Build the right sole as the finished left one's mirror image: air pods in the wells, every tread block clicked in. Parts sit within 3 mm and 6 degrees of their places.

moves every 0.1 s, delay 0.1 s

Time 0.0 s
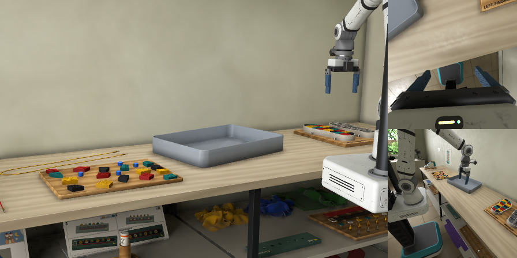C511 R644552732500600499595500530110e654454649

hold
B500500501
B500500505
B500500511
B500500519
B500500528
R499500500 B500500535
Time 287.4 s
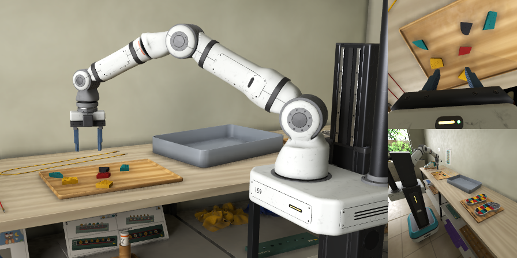C511 R411594648500600500597500524061e492504614

R477527485500499501500
R487524492
R494519497
R498513499
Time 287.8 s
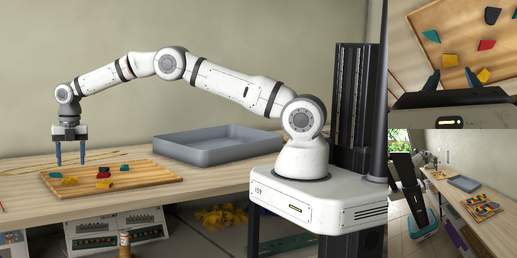C511 R400606641500600500597500525061e483520611

R499508500
hold
hold
hold
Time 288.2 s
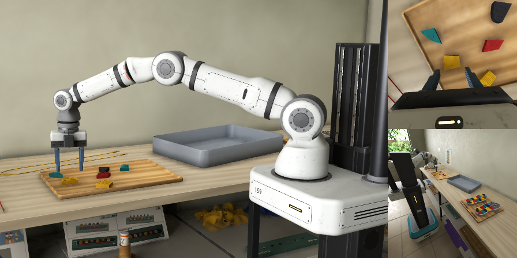C511 R399609641500600500597500525061e483521611

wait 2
R500507500
R500514501
R500519501
R500516501499500500500
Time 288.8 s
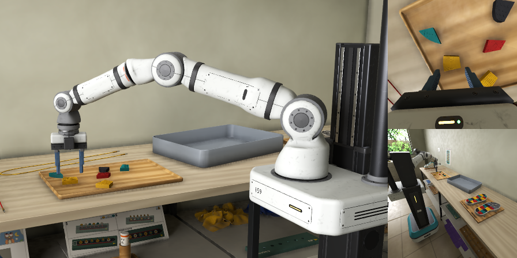C511 R399612641500600500597500525061e482524611

R501512500
R501507500
R500503500
hold
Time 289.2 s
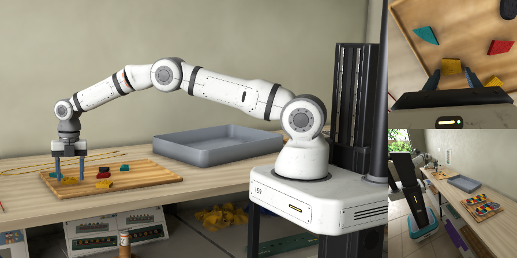C511 R399617641500600499597500525061e482526612

hold
hold
R500500500500500500484
hold
hold
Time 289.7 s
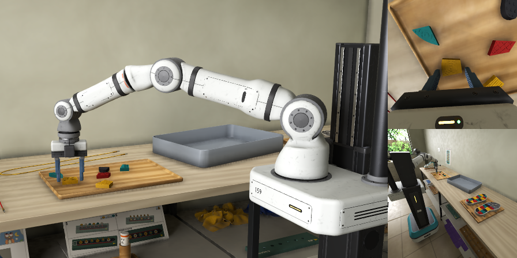C511 R399617641500600500597500525061e482526612

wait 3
R500500500500500500496
hold
hold
R501488500
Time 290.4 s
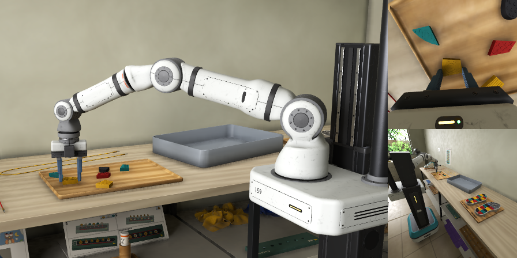C511 R399617641500600499597500525048e482526612

R503475501
R507461505
R512456509501499500500
R521457515
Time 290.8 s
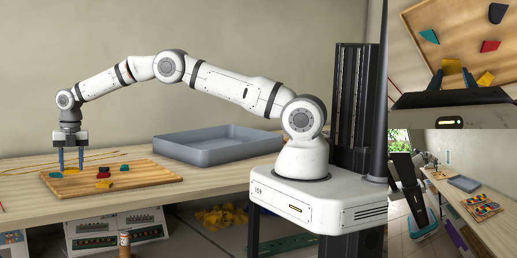C511 R401606642500600500597500525048e484520612

R530463519500499499500
R537475524499498499500
R538485526
R526494517500499500500
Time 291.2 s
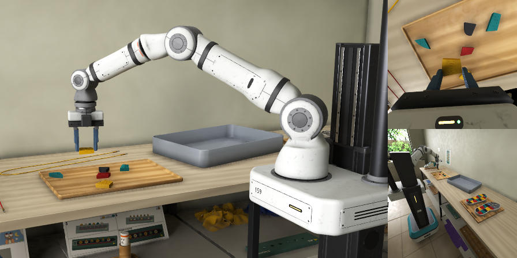C511 R416592652500600500596500528048e495500616

R510498507
hold
hold
hold
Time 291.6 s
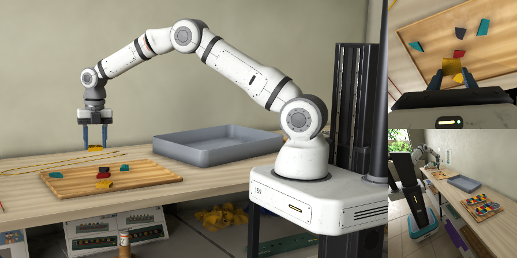C511 R418592653500600500596500528048e496498616

B496500500
B488500500
B480500500
B472500500
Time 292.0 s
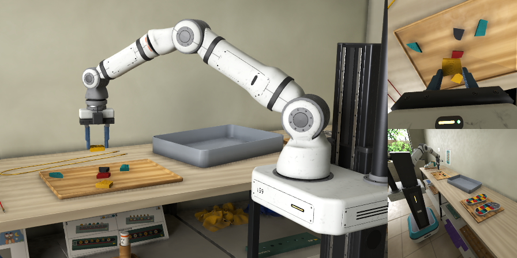C511 R422592655500600500596500528048e500498618

B464500500
B457500499
B451500499
B446500499
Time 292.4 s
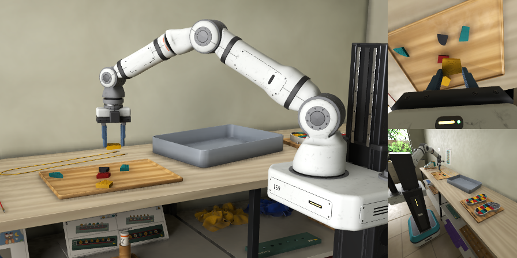C511 R435592662500600500596500528048e510498624

B442500499
B439500499
B438500499
B438500499
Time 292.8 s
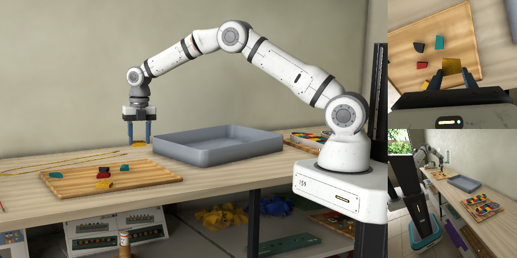C511 R456592674500600500596500528048e531498635

B440500498
B443500498
B447500498
B452501498
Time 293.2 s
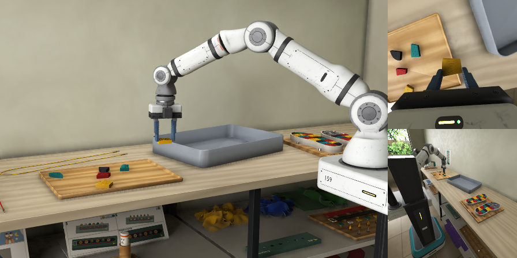C511 R479592687500600500596500528048e557498650

B458501498
B465501498
B473501499
B482501499
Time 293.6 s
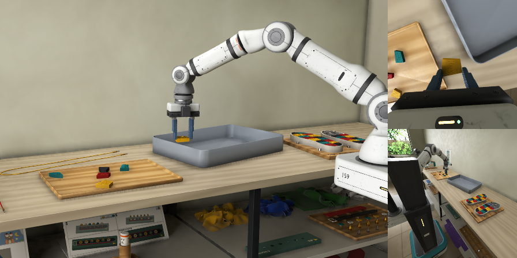C511 R491592694500600500596500528048e568498656

B491501500
hold
hold
hold
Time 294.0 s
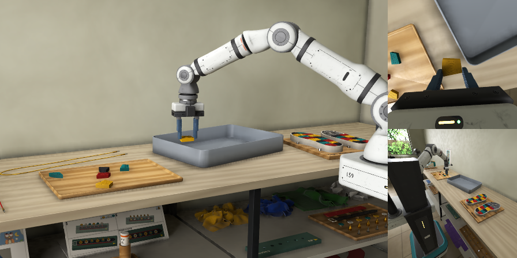C511 R494592696500600500596500528048e572498658

R509499506 B500500500
R518500512
R529499520
R537499525500499500500
